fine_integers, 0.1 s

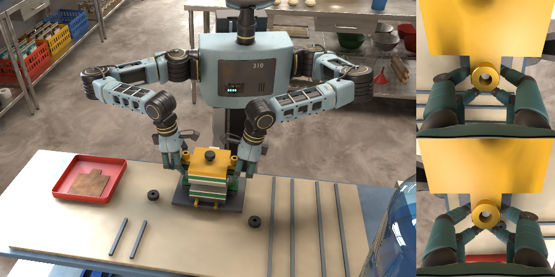R 392 -237 114, 5 17 -98, 98 -21 1, 25, tips 19 -20 130, 19 21 130, -19 5 126, -19 -5 125. L 433 -44 114, -2 -17 -98, -98 20 -1, 25, tips 18 20 130, 19 -21 131, -19 -5 125, -19 5 125. Base. Camera 1270 -171 897, -79 2 -61, 4 100 -1
39161,-23738,11386,-23529,-19112,-2201,2491,1869,-2020,13024,1857,2091,13050,-1857,474,12554,-1857,-508,12544,43297,-4406,11371,18992,-23329,1828,2488,1780,2005,13025,1857,-2103,13063,-1857,-472,12524,-1857,510,12502,0,0,0

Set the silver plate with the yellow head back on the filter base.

39098,-23697,10910,-23502,-19113,-2259,998,1847,823,11696,1957,-2200,10060,-1857,-1908,10910,-1857,1883,10884,43255,-4281,10911,18971,-23308,1880,1024,1880,-795,11725,1757,2297,10163,-1857,1900,10784,-1857,-1866,10863,-1,-2,1
